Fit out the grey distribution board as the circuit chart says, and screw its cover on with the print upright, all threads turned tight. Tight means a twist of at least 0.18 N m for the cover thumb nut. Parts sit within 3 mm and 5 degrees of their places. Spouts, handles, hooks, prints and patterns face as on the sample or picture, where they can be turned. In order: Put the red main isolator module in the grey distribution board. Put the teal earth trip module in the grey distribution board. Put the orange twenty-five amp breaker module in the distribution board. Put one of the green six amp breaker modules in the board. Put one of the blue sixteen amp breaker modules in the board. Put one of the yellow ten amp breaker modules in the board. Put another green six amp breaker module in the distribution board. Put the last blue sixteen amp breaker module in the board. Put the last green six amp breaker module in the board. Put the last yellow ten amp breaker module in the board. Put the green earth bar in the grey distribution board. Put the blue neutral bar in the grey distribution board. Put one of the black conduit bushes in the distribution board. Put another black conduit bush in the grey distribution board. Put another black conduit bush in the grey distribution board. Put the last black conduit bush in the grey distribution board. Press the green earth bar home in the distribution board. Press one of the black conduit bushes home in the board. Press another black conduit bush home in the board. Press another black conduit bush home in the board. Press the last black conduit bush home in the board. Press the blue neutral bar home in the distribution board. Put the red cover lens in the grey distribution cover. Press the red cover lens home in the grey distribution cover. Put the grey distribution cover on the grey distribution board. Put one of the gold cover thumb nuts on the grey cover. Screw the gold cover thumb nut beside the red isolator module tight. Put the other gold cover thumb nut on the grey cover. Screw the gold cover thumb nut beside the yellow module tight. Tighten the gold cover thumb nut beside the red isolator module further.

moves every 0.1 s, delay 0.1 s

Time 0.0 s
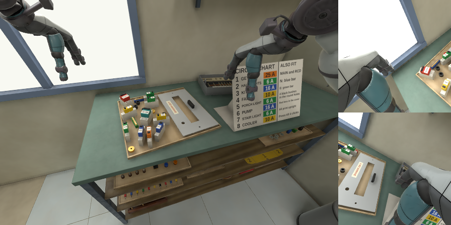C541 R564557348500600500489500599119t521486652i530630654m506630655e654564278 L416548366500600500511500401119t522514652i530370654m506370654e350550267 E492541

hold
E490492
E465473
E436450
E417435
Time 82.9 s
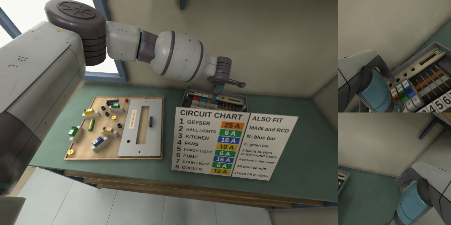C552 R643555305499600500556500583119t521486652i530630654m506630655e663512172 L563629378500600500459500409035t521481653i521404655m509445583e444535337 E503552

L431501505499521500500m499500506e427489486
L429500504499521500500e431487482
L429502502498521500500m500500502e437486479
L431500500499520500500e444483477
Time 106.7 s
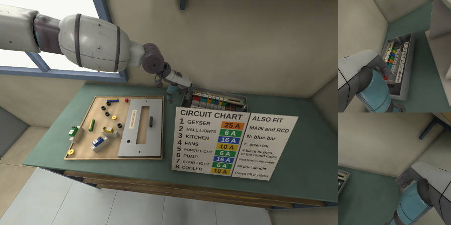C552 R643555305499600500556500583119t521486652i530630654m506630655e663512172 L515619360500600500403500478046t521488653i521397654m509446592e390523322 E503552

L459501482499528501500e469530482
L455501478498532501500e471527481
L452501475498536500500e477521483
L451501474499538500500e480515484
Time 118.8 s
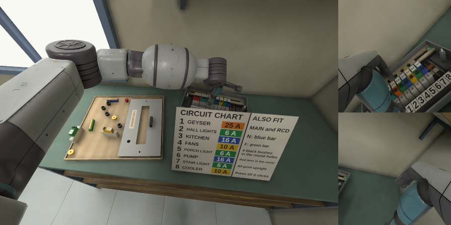C552 R643555305499600500555500583119t521486652i530630654m506630655e663512172 L559627370500600501450501413044t521486653i521398655m509445587e431555335 E503552

L429503490498518500500m500500503e424490477
L429500490498519500500m500500502e427487472
L430500489499520500500e431484468
L430501486499521500500e436484465
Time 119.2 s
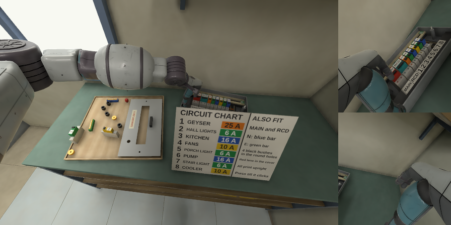C552 R643555305499600500556500583119t521486652i530630654m506630655e663512172 L529627367500600500429501429046t521488653i521397655m509445592e398550326 E503552

L431500485499522500500e442484463
L436500485498522500500e452480465
L441501486498521500500e460483467
L445500486499521500500e464493467
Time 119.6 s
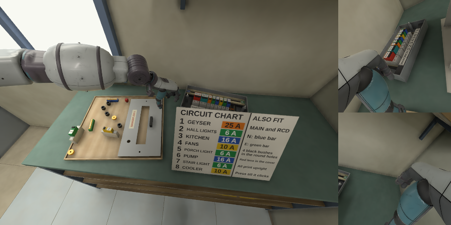C552 R643555305499600500556500583119t521486652i530630654m506630655e663512172 L500627361501600500411501455046t521488653i521397655m509446593e373543311 E503552

L447502484499522501500e469497469
L447500483499524501500e472502469
L445500482498526500500e474507469
L442501479498528500500e476510469
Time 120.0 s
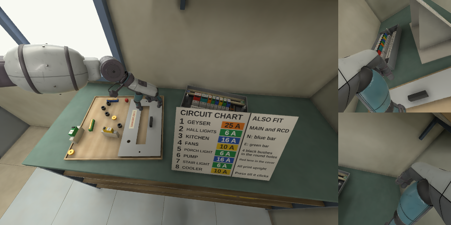C552 R643555305499600500556500583119t521486652i530630654m506630655e663512172 L476627355500600501401501487046t521488653i521397655m509446593e358541297 E503552

L440501478499531501500e480505473
L440501477499533501500e484502477
L441501476498534501500e488502481
L443500476498535501500e491500485
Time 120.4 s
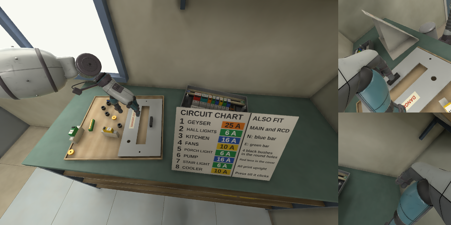C552 R643555305499600500556500583119t521486652i530630654m506630655e663512172 L451626346501600501405501531046t521488653i521397655m509446593e348544285 E503552

L443500478499536501500e493499488
L443501479499536502500e494498490
L442500482499536502500e495497491
L442500484499537502500e495497491
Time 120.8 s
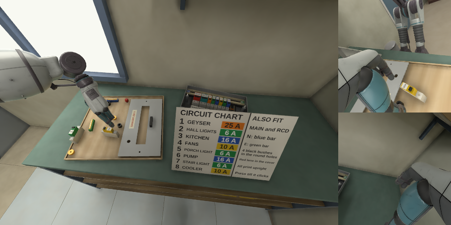C552 R643555305499600500556500583119t521486652i530630654m506630655e663512172 L426627336502600501434501575046t521488653i521397655m509446593e343543277 E503552

L441502486499536502500e495497490
L441504489499534502500
L446506493499530502500
L453509496499525503500
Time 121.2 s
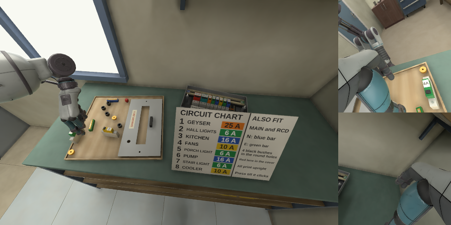C552 R643555305499600500556500583119t521486652i530630654m506630655e663512172 L401627331503600501480500598046t521488653i521397655m509446593e340543271 E503552

L467507499500517503500
L481504500500510502500
L492502500
hold
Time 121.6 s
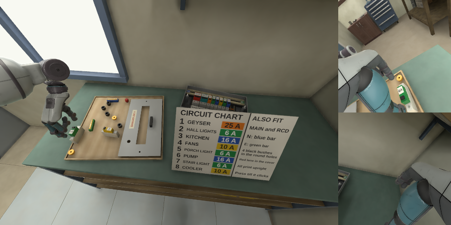C552 R643555305499600500556500583119t521486652i530630654m506630655e664512172 L386630330501600500507500600046t521488653i521397655m509446593e338543267 E503552

hold
hold
L500507501t500496500i500503500
L500514501t500492500i500507500
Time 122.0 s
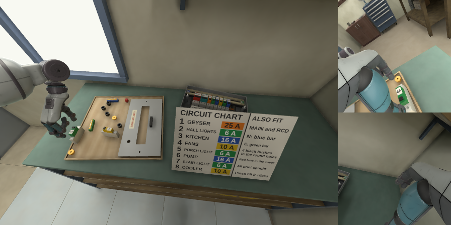C552 R643555305499600500556500583119t521486652i530630654m506630655e663512173 L385630330500600500508500600046t521488653i521397655m509446593e338543268 E503552

L500518500t500490500i500510500e502500505
L500518500t500489500i501511500e502500505
L500514500t500490500i501510500e502503504
L500509500t500492500i501505500
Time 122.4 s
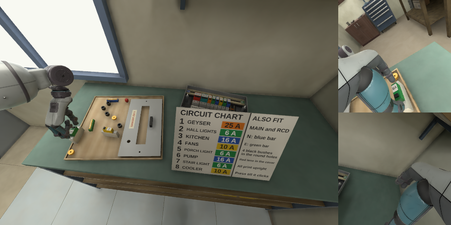C552 R643555305500600500556500583119t521486652i530630654m506630655e663512172 L385637330500600500508500600030t521477653i522407655m509446593e339544269 E503552

Lt500503500i499500500
Lt501498499i501506499m500500499
Lt501491498i501512498m500500496
Lt501485497i502517496
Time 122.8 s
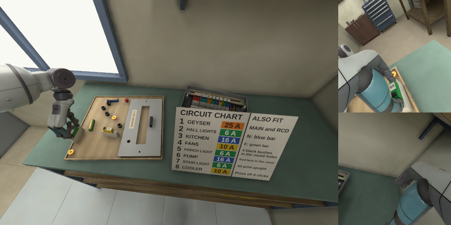C552 R643555305499600500556500583119t521486652i530630654m506630655e663512173 L385639330500600500508500600025t521474653i522411655m509446592e339545270 E503552

Li502515497m500500496
Lt501484497i502516497m500500496
Lm500500496
Lm500500496
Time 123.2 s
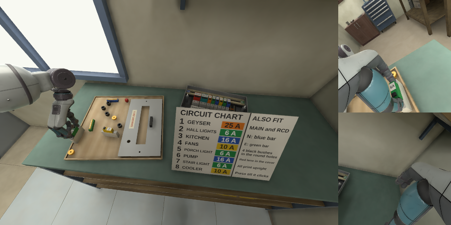C552 R643555305499600500556500583119t521486652i530630654m506630655e663512172 L385639330500600500508500600023t522473653i522413654m509445587e339545270 E503552

Lm500500496
hold
Lm500500496
hold
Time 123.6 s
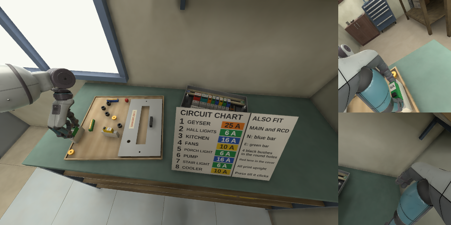C552 R643555305499600500556500583119t521486652i530630654m506630655e663512172 L385639330500600500508500600023t522473653i522414655m509445582e339545270 E503552

hold
L501494500m500499499
L502486500500499500500
L509472501500495500500
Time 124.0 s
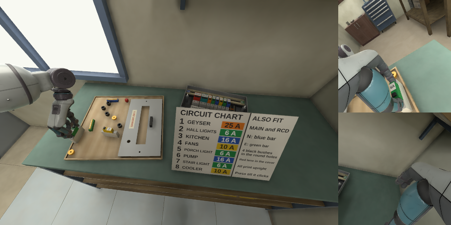C552 R643555305499600500556500583119t521486652i530630654m506630655e663512172 L385639330500600500508500600023t522473653i522413655m509445579e339545270 E503552

L519461501500489500500
L533457504500480500500
L545460505500473500500e503491507
L554472508499469500500e506493513
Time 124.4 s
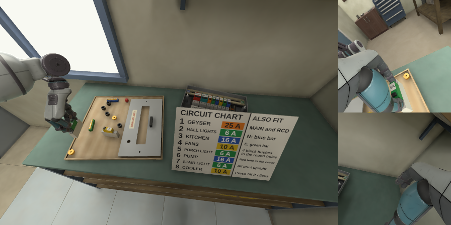C552 R643555305500600500556500583119t521486652i530630654m506630655e663512173 L394624331500600501491499600024t521473653i522413655m509444579e339542269 E503552

L560484511499467499500e507496515
L563495513500467498500e508500516
L564499514500468498500e509501517
L565500515500469498500e510502518
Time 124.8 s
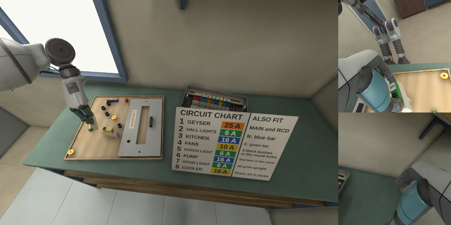C552 R643555305500600500556501583119t521486652i530630654m506630655e663512172 L419615334499600500447500585024t521473653i522413655m509444579e342540276 E503552

L566500516501471498500e512502520
L566500518501472499500e514500523
L567500520501474499500e518500527
L567501521501476498500e520500529
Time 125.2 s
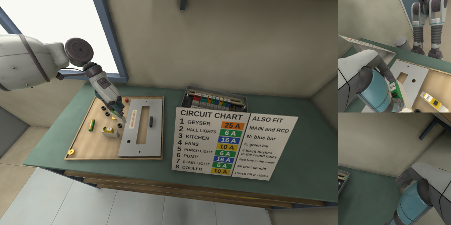C552 R643555305500600500556500583119t521486652i530630654m506630655e664512173 L447615341498600499416499554024t521473653i522413655m509444579e348540286 E503552

L568500521502477498500e524497531
L567501521501477498500e529496534
L568498522502478498500e531492534
L568501521501479499500e536491536
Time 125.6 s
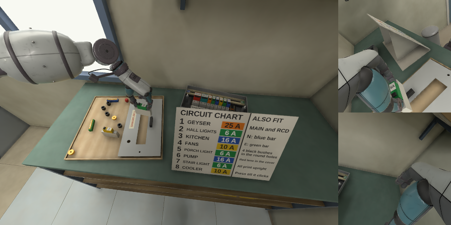C552 R643555305500600500556500583119t521486652i530630654m506630655e663512172 L476615349499600498402499522024t521473653i522413655m509444579e360539300 E503552

L569500521502480499500e542488537
L569500521502480499500e547484537
L569501519502479499500e550482535
L569500518502478499500e555481533
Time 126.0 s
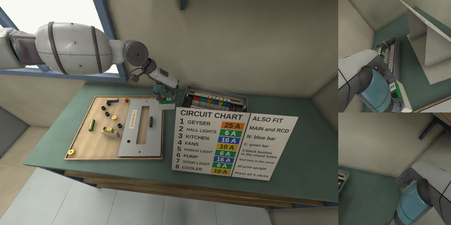C552 R643555305500600500556500583119t521486652i530630654m506630655e664512173 L505615358499600498400499491024t521473653i522413655m509444579e379533316 E503552

L569498516502478499500e559480530
L569500515502478499500e564487528
L570500514502477499500e566494525
L570501512502475499500e569503522
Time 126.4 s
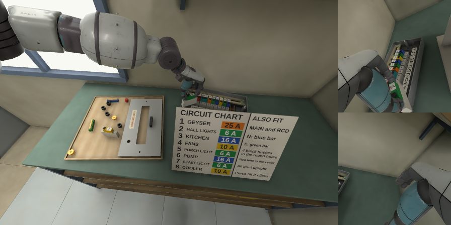C552 R643555305500600500556500583119t521486652i530630654m506630655e663512173 L535615364499600498409498460024t521473653i522413655m509444579e405526329 E503552

L569499511502474499500e571507518
L569499509502473500500e575508514
L569500507502473500500e579507509
L567500505502473500500e580507503
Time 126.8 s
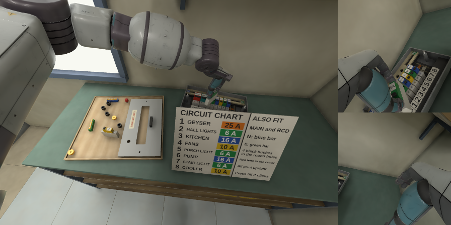C552 R643555305500600500556500583119t521486652i530630654m506630655e664512172 L564615368500600497430498428024t521473653i522413655m509444579e436527336 E503552

L562500504502474500500e577506497
L549505502502479500500e562514495
L534511501502485500500e542530496
L518521501502491500500e521545497
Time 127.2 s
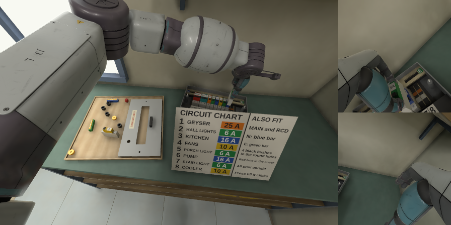C552 R643556305500600500556500583119t521486652i530630654m506630655e663512173 L589616370500600498461498408024t521473653i522413655m509444579e467532336 E503552

L506528501e506551498
L501530501e499547497
L500528500e498541496
L501517500e499528496
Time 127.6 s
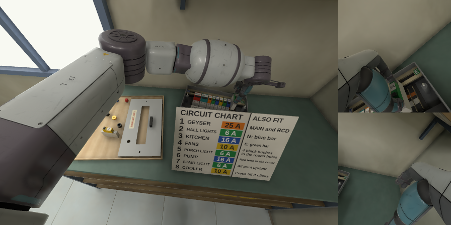C552 R643555305500600500556501583119t521486652i530630654m506630655e664512172 L594627369500600498468498405024t521473653i522413655m509444579e472551334 E503552

L500511499e499519497
L500504500
hold
hold
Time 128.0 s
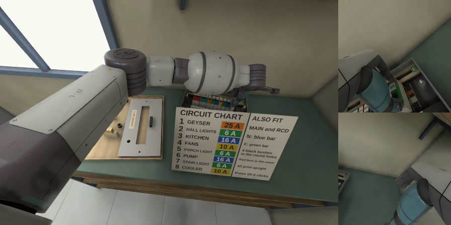C552 R643555305499600500556500583119t521486652i530630654m506630655e663512173 L594632370500600499468499405024t521473653i522413655m509444579e471560333 E503552

hold
L500503500500499499500e499508499
L499507500e498515498
L498508500500499500500e498517497
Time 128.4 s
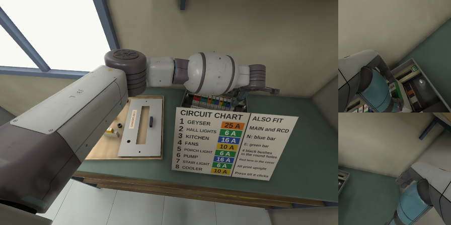C552 R643555305499600500556500583119t521486652i530630654m506630655e663512173 L594633370500600499469499405024t521473653i522413655m509444579e471561333 E503552

L499506501500499500500e499514497
L500507501
L500509500
L500511499e500510497
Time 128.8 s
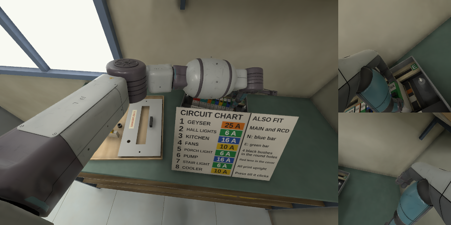C552 R643555305500600500556500583119t521486652i530630654m506630655e663512172 L594636370501600499470499405023t521473653i522413655m509444579e471567332 E503552

L500514500e500517495
L499519500e500523493
L499523500e500521494
L499522500
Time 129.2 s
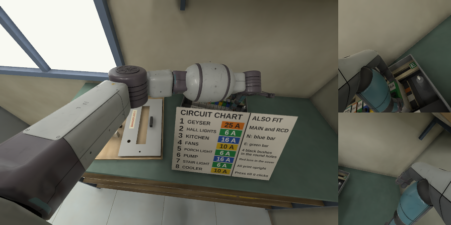C552 R643555305500600500556500583119t521486652i530630654m506630655e664512173 L595639371501600500470500405023t521473653i522414655m509444579e471573331 E503552

L499523500
L500522501
L500518501
L499509501
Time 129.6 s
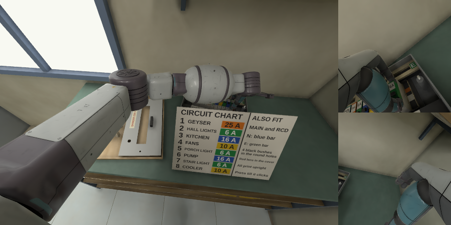C552 R644555305500600500556500583119t521486652i530630654m506630655e664512174 L595639371502600500470501405023t521473652i522413654m509444579e472574331 E503552

L499500500
L500499500
hold
hold
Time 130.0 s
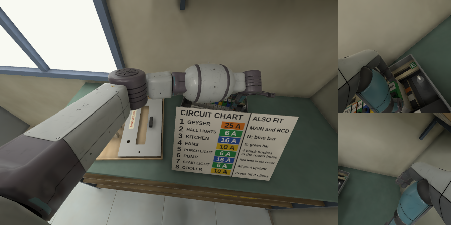C552 R643555305499600500556501583119t521486652i530630654m506630655e663512172 L594638370501600499470500405024t521473653i522414655m509444579e470574330 E503552

L500500500
L500500500t501488498i502512497
L500499500t500496499i500504499
L500498500t500501500i500499500
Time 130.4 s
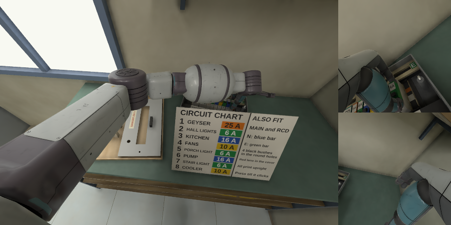C552 R643555305500600500556500583119t521486652i530630654m506630655e663512172 L594638370501600499470500405024t521473653i522413655m509444579e471574330 E503552

L500497500
L500495500
L498492500t500501500i500499500
L494488500500502500500t500503500i499497500e491491504
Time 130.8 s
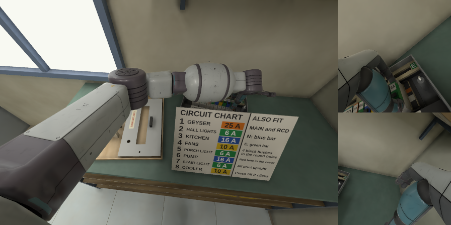C552 R643555305499600500556500583119t521486652i530630654m506630655e663512172 L594637370501600499470500405026t521475653i522411655m509444579e471573330 E503552

L482481501500507500500t500507500i499492500m500501504e475487508
L468476503499512500500t500509500i499489500m500500507e458485509
L452482503498517500500t501510500i500489500m500500507e440488507
L440490503498521500500t500507500i500493500m500500508e428491503
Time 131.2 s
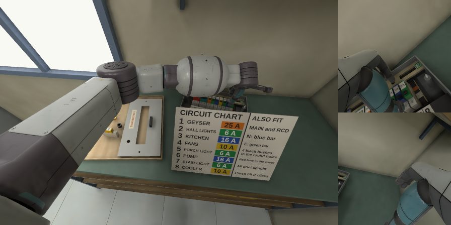C552 R643555305499600500556501583119t521486652i530630654m506630655e663512172 L586629371500600499461500408036t521481653i521403655m509445583e460568333 E503552

L432498501498522501500m500500506e422494498
L430499499498521501500t500501500m500501505e422493492
L430501495498520501500e424493487
L430500493498519500500e427491483
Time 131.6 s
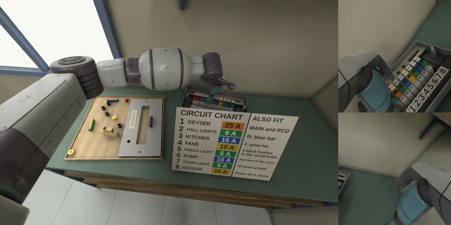C552 R643555305499600500555500583119t521486652i530630654m506630655e663512172 L559627371499600498434498425046t521488653i521397655m509445591e429565333 E503552

L429501490498517501500e430491478
L429500488499516501500e433490474
L430501486499515501500e437490471
L430502483498514501500e440491468
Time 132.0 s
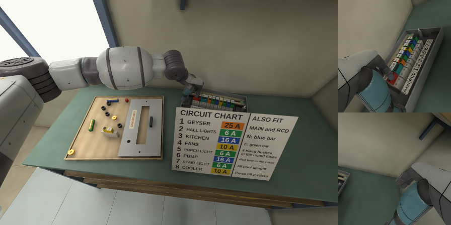C552 R643555305499600500556500583119t521486652i530630654m506630655e663512172 L529626368498600499417498444046t521488653i521397655m509446592e398561325 E503552

L431500481498513501500e443490464
L431501479498513501500e446491461
L432500478498513501500e449491458
L433501476498513501500e453493456
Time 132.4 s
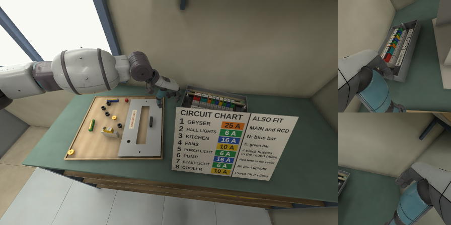C552 R643555305499600500556500583119t521486652i530630654m506630655e663512172 L499626361497600499408497462046t521488653i521397655m509446592e373557310 E503552

L433500475499513501500e456492453
L433501473499513501500e459492451
L434501472499513501500e464491451
L435502471498514502500
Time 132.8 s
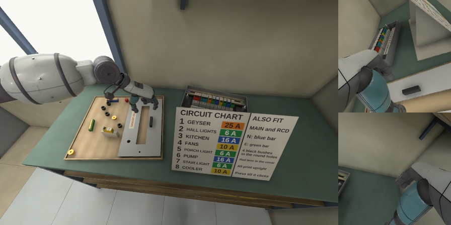C552 R643555305499600500556500583119t521486652i530630654m506630655e663512172 L471626350496600500402496480046t521488653i521397655m509446592e352553289 E503552

L436502470498515502500
L437504470499516502500
L444507473499515501500
L453510476498514501500
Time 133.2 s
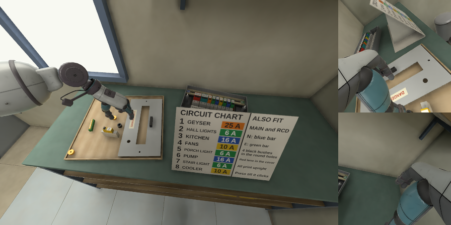C552 R643555305499600500556500583119t521486652i530630654m506630655e663512172 L443627338494600501400494502046t521488653i521397655m509446592e339550268 E503552

L468508484499510502500
L482505492499506502500
L493503497
L498501499
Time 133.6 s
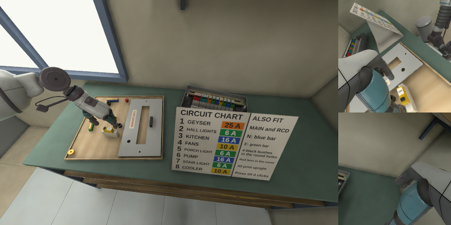C552 R643555305499600500556500583119t521486652i530630654m506630655e664512173 L428630331494600502402493517046t521488653i521397655m509446592e335549258 E503552

hold
L500500500500500500500
L500502500t500497500i500501500
L500507500t500494500i500505500
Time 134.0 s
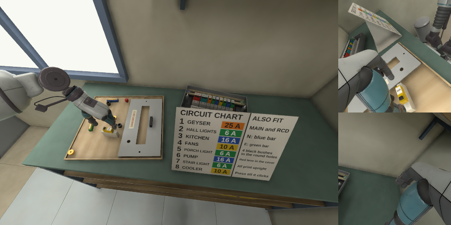C552 R643555305499600500556500583119t521486652i530630654m506630655e663512172 L428630331493600501402493518046t521488653i521397655m509446592e335549258 E503552

L500512500t500491500i500508500e501500503
L500517500t500489500i501510500e501501503
L499518501t500489500i501510500e501502503
L499515500t500491500i501506500e501503502
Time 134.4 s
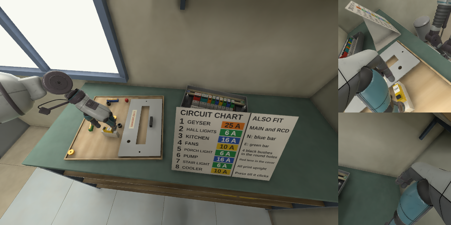C552 R643555305500600500556500583119t521486652i530630654m506630655e663512172 L428635331493600501402493518033t522479653i521405655m509446592e335549259 E503552

L500509500t500498500i501506500
Lt500501500i500503500
Lt501495499i501509499m500500498
Lt501487497i501514497m500501496
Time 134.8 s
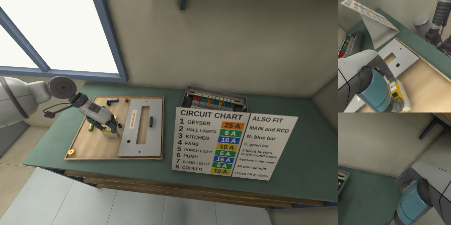C552 R643555305500600500556500583119t521486652i530630654m506630655e663512173 L428639331493600501402493518025t521474653i522411655m509446592e336551260 E503552

Lt501485497i502515497
Lt501483497i502517496m500500496
Lm500500496
L500499500m500500496
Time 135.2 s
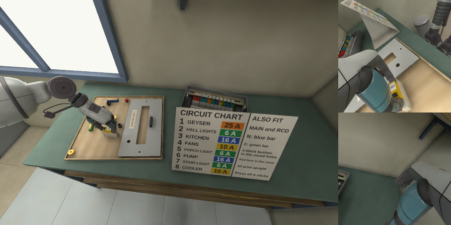C552 R643555305499600500556500583119t521486652i530630654m506630655e663512173 L427639331493600501402493518022t522473653i522413655m509447588e335551260 E503552

L500494500m500500496
L502486501500499500500
L510473504500497500500m500500497
L522461509500495500500
